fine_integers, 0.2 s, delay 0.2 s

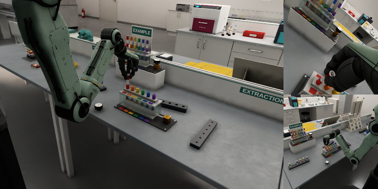R 531 189 189, 6 0 -100, 98 19 6, 3, tips 19 44 148, 31 65 150, 8 68 150, -13 52 67. Base. Camera -93 -591 587, 61 65 -45, 75 -66 5
53054,18856,18880,19673,23893,529,338,1901,4393,14818,3085,6506,15002,824,6777,14973,-1335,5192,6716,0,0,0

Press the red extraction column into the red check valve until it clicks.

53060,18884,17545,19663,23891,554,0,1971,5904,14317,2865,5580,14638,777,6040,14649,-1334,5201,6719,2,-1,2
